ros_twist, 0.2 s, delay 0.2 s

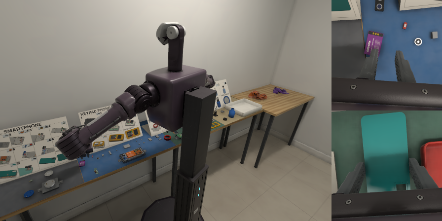R 419 -706 833, 41 -10 -91, -25 -97 0, 71. L 471 348 875, 38 -18 -91, -41 -91 0, 27. Base. Camera -496 679 1667, 59 -67 -45, -74 -67 2

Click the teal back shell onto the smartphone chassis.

right_twist: {linear: {x: -0.001, y: 0.000, z: 0.026}, angular: {x: 0.00, y: 0.00, z: 0.00}}
right_gripper: {position: 0.067}
left_twist: {linear: {x: 0.000, y: 0.000, z: 0.000}, angular: {x: 0.00, y: 0.00, z: 0.00}}
left_gripper: {position: 0.027}
cmd_vel: {linear: {x: 0.000, y: 0.000}, angular: {z: 0.00}}
